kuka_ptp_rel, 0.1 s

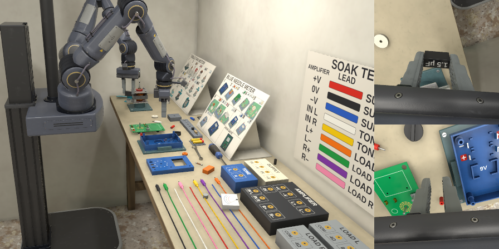R joints -4 40 6 110 -38 40 52, 433 -148 115, 0 0 -100, -21 -98 0, 16. L joints 14 27 26 131 -52 41 -60, 326 173 139, -1 0 -100, -91 42 1, 35. Torso joints 576. Base. Camera 44 -1730 646, 28 90 -34, 96 -29 3

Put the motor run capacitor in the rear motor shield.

L: PTP_REL {A1 0.46, A2 -0.88, A3 -0.65, A4 -0.19, A5 1.17, A6 -0.05, A7 1.93}
L: GRIP(0.0)
